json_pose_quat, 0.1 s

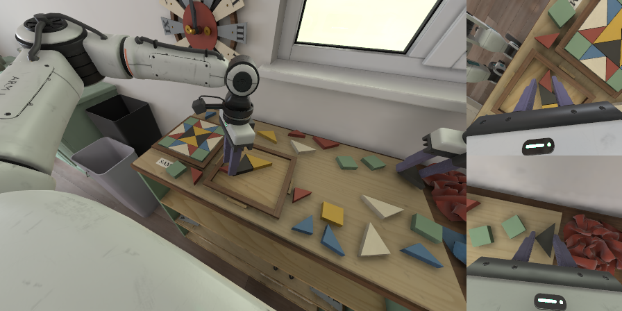R 659 -321 47, 32 1 -95, 5 -100 0, 48. L 413 186 57, -8 8 -99, 70 71 1, 41. Base. Head 27 46. Camera 142 36 425, 62 31 -72, 45 -89 0
{"right": {"position": [0.659, -0.321, 0.047], "rotation": [0.003, -0.986, -0.027, -0.163], "gripper": 0.048}, "left": {"position": [0.413, 0.186, 0.057], "rotation": [0.051, -0.380, -0.923, -0.025], "gripper": 0.041}, "base": [0.000, 0.000, 0.000], "head": [0.469, 0.808]}

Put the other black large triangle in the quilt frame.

{"right": {"position": [0.657, -0.317, 0.067], "gripper": 0.043}, "left": {"position": [0.430, 0.180, 0.070], "rotation": [0.038, -0.392, -0.919, -0.020], "gripper": 0.081}, "head": [0.471, 0.806]}
